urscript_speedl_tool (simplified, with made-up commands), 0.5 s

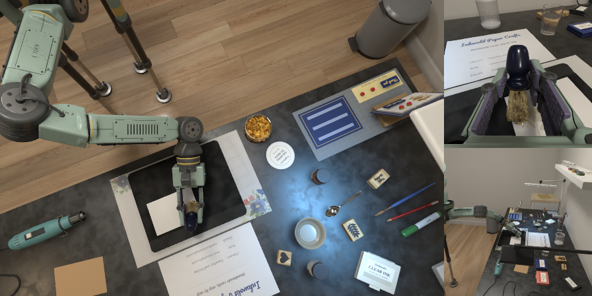R -93 815 2, 3 38 -92, -100 0 -3, 33. Base. Camera 886, -1 97 24, 100 1 0

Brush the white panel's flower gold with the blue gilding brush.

speedl(in_tool([-0.013, 0.030, -0.034, 0.00, 0.00, 0.00]), a=5)
rq_move(208)
set_base([0.000, 0.000, 0.000])
